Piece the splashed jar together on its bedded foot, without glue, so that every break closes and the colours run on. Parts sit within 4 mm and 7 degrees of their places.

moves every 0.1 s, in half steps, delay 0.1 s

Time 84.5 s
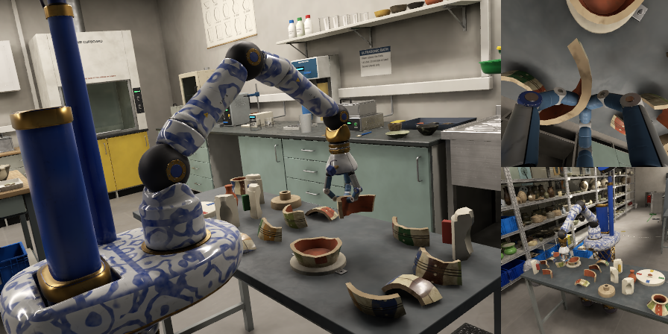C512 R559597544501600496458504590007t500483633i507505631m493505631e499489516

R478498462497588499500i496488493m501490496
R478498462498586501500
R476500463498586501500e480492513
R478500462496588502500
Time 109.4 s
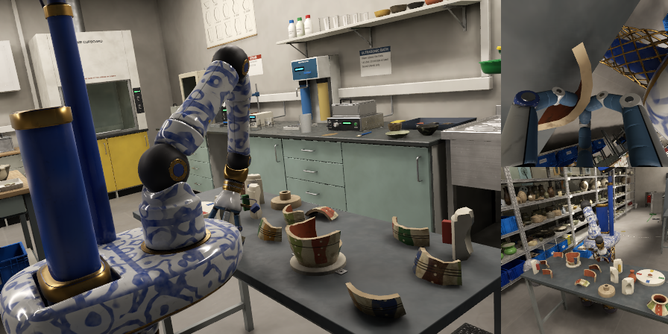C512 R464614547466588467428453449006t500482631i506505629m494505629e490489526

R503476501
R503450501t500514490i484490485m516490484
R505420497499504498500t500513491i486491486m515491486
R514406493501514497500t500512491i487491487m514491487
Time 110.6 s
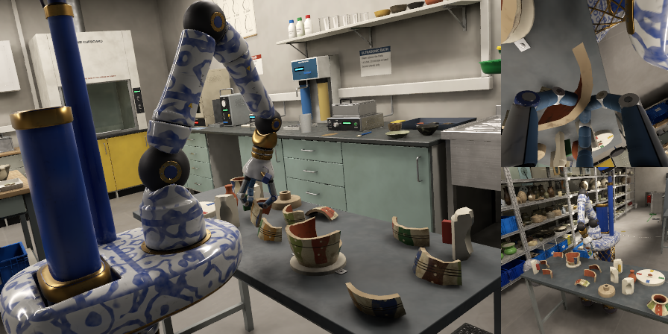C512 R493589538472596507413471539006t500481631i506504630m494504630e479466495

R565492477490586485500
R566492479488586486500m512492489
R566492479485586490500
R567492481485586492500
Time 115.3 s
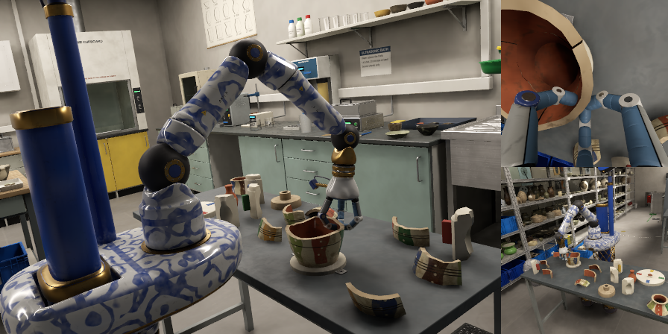C512 R549607518485599494593516532006t500481631i506504630m494504631e501488512

R500496500t500498500i502501500
R500490500t500497500i502502500m498502500
R503478501t500493501i511506501m489506501
R508468503500502500500t500489502i517509501m484509501
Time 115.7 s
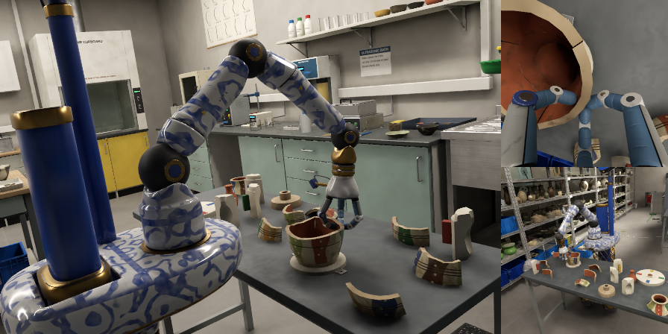C512 R549606518485599494593516532012t500478631i508506631m492506631e501487511

R521470505501518497500t500491502i516508501m485508501
R532482506501538497500t500496500i510505501
R542494507501560497500t500501500
R543500509501576497500t500502499
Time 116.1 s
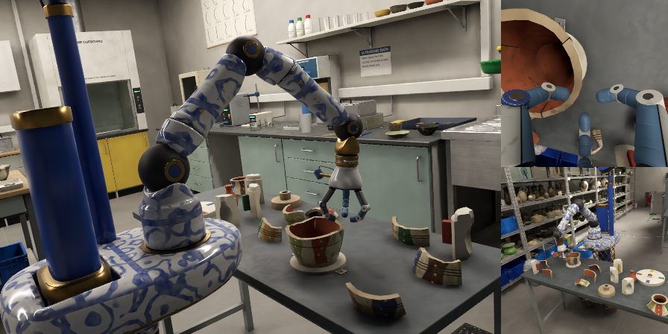C512 R553600519486599496597515519043t500468633i524514632m476514632e500486511

R540502508502582495500
R538502507501582493500
R535504506499584494500
R535504506500584496500
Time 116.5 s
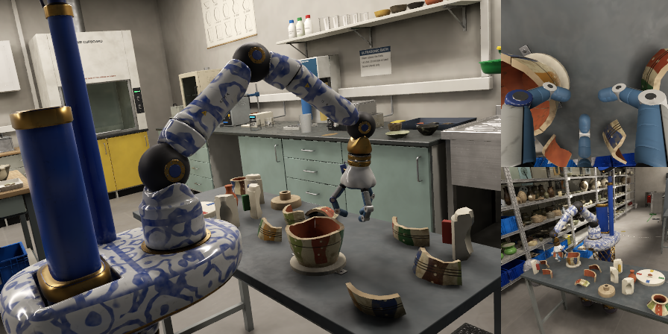C512 R562601521489599504591512461044t500470632i526515632m474515632e503491513

R533504507500584496500
R533504507497584495500
R531504506495584496500
R531504508496584497500
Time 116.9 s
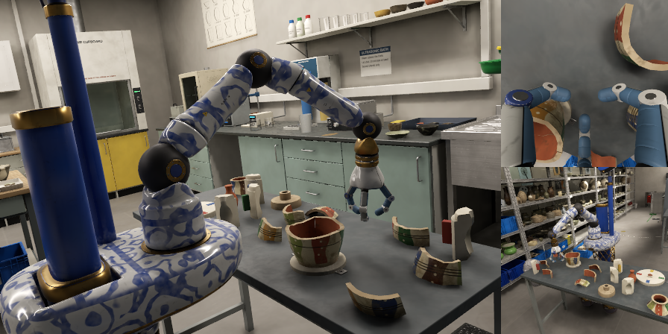C512 R570602522496600507551508415044t500470632i526515632m474515632e504495517

R531506508496584497500
R533506507496584497500
R533506507495586498500e503542532
R533506507496584500500e507548530
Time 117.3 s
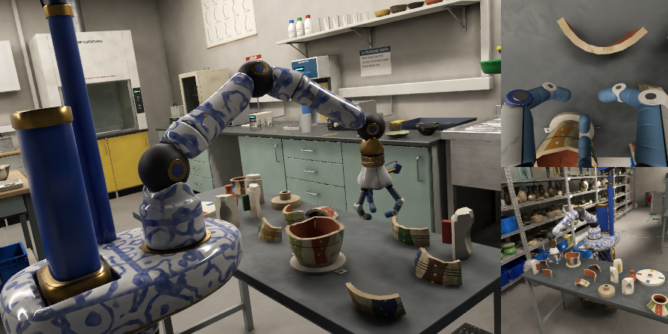C512 R577603524502600505491505401044t500470632i526515632m474515632e505501522

R537508510496584500500
R540510508496584502500
R540512508496580502500
R538514507496572502500
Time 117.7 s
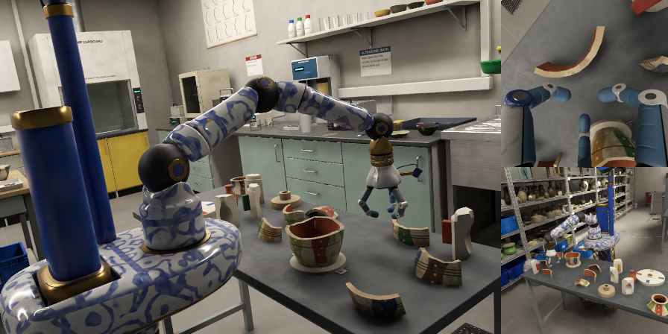C512 R585604526502600500434501425044t500470632i526515632m474515632e508512527

R533518507498554501500
R527522504500536500500
R517514502502518499500
hold
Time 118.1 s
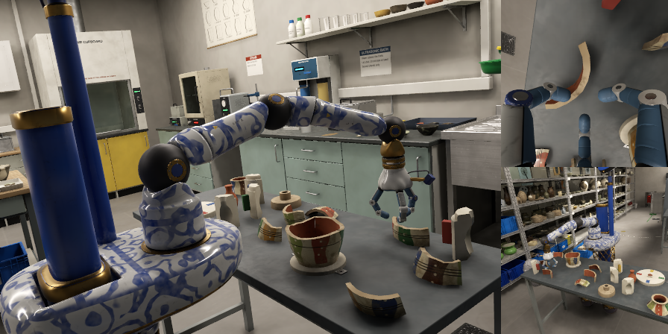C512 R592608527500600497409499458044t500470632i526515632m474515632e514524525

hold
hold
hold
hold
hold
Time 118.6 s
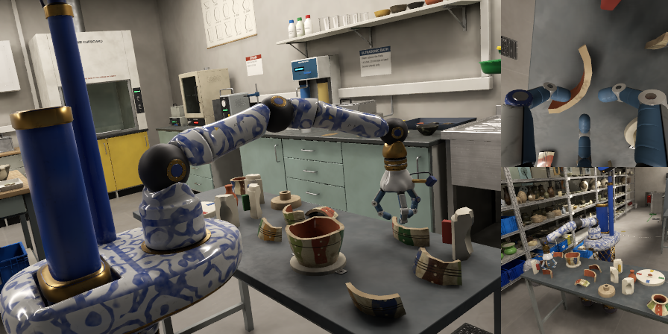C512 R593609528500600498408499460044t500470632i526515632m474515632e515524524

R497516499t500503500i496497500m504497500
R496532500t500509500i491495500m509494500
R497540499t500512500i490494500m510494500
R499540498501500502500t500511500i490494500m510494500
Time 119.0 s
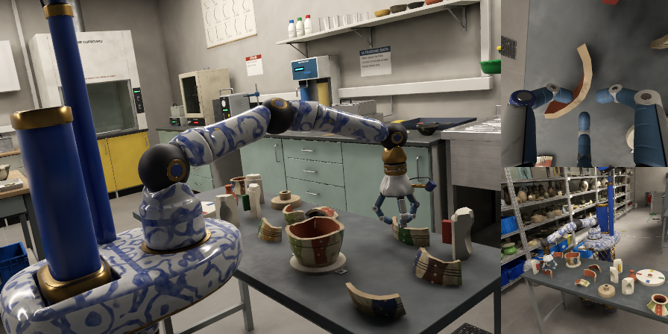C512 R592613528500600498408499460031t500476632i521512632m480511632e515526525

R500534500t500508500i490494500m510495500
R502526499t500508500i496498500m504498500
R500514500t500498500i498499500m502499500
Rt500503496i493495494m507495494
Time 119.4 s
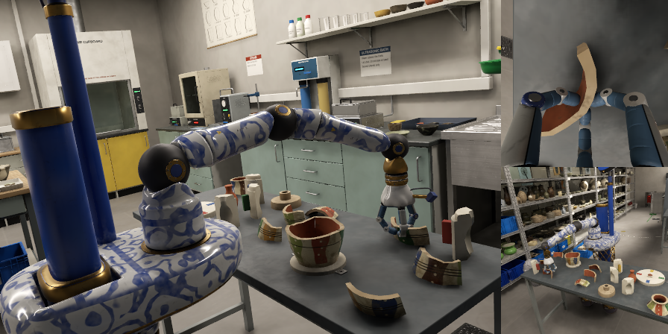C512 R592620527499600498408499460013t500485633i511508633m488508633e516530524

R500502500t500509491i485490486m515489486
Rt500515489i481488482m519488482
Rt500516489i486488486m515488485
Rt500517488i487487487m515487485
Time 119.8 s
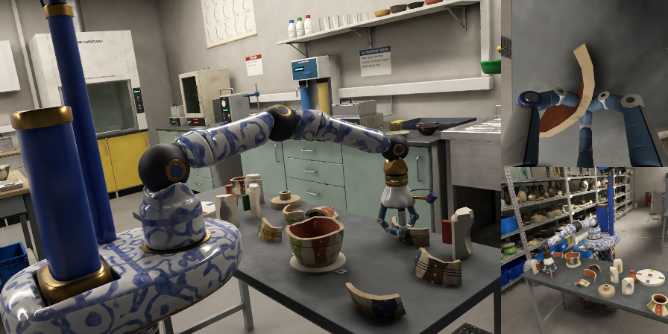C512 R592620527500600498408499460007t500484631i506507629m493507630e516530524

R500496500t500517489i487487488m514487486
R500478500t500516489i488487488m514487486
R499454498500496500500t500515489i490487489m512487487
R489432492498476501500t500514490i491488490m511488488
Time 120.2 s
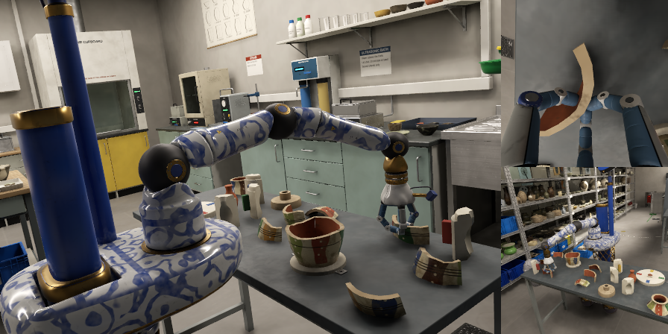C512 R592617528499600498408499460007t500483632i506506630m493506631e516529524

R477420483498454501500t500513491i493488492m509488490
R459426470499434503500i494489493m508489491e463420511
R442438458499422503500t500512491i495489493m507489491
R437450454497418504500i496489494m506489492
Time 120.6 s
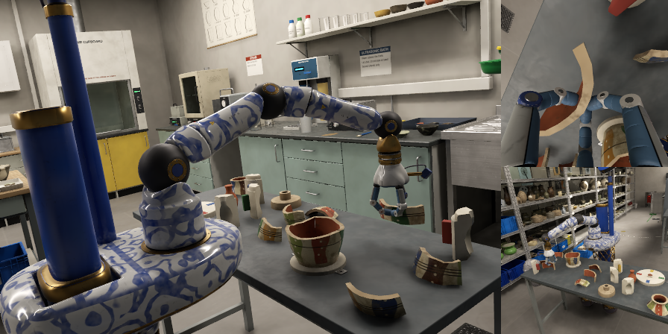C512 R588604524499600498425498434006t500483633i506506630m493506631e511515525

R437456454497418504500t500512492i497489495m505489493
R440460455497416504500
R438460456495416503500i498490495
R438460456495416503500t500512491m504490493
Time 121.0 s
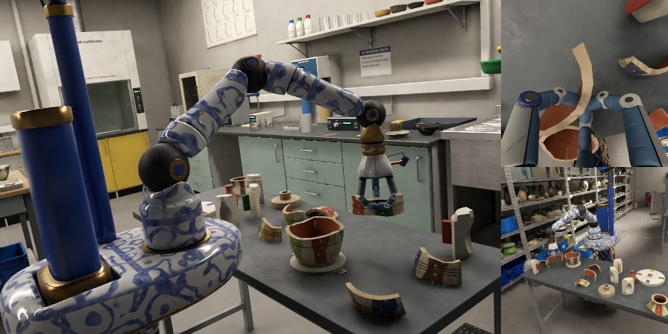C512 R573593513500600496484496401006t500483633i506505630m493505631e501497523

R438462456495416503500i499490496m504490494
R435460450495416503500
R431462451496418502500
R435480453496426502500
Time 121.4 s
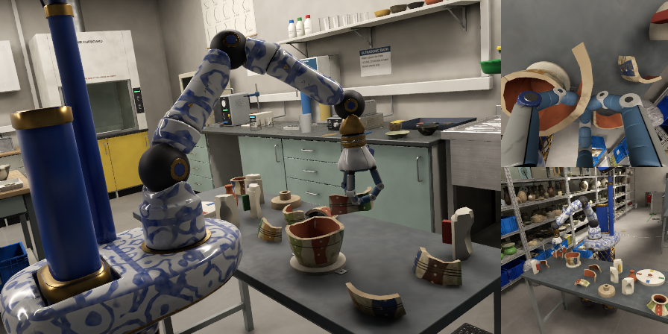C512 R559585502502600494544493410006t500482633i506505630m493505631e491481515

R442500458496436502500
R463524477496458502500t500513491i500490497m503489494
R482538496498482501500
R495530503
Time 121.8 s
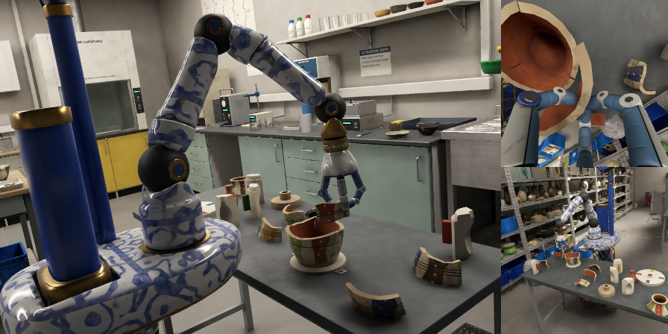C512 R549587496505600493575492434007t500482633i506505631m493505631e484472506

hold
R499500498500500500500
R500498500
hold
hold
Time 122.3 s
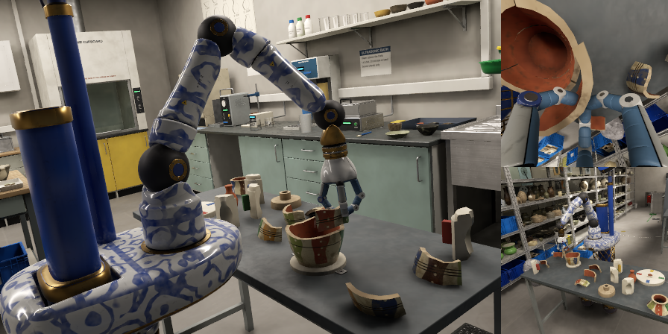C512 R549590496505600493576492435007t500482633i506505631m493505631e485473507

hold
R498500501501500502500
R496504502504500503500
R496506502506500503500
R496508502506502503500
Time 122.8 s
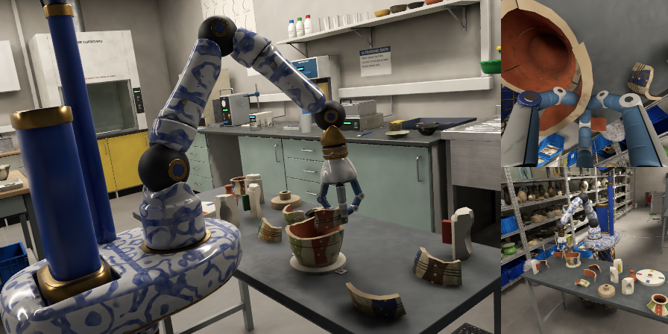C512 R548590496504600495576494435007t500482633i506505631m493505631e486473506

R496508505506502503500
R496506505506500503500t500514490
R496506502
R496506502504500503500
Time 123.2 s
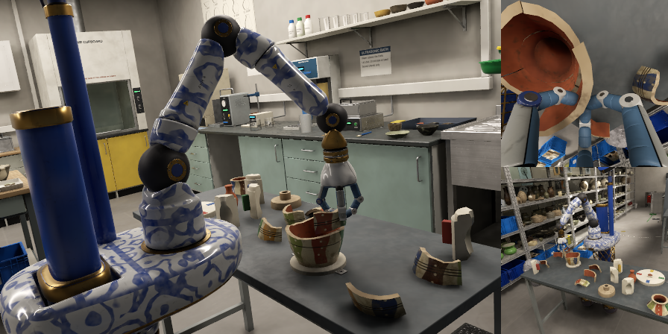C512 R547592497501600499575498434007t500482633i506505631m493505631e487474505

R495506503
R496506505
R496506505
R496508502
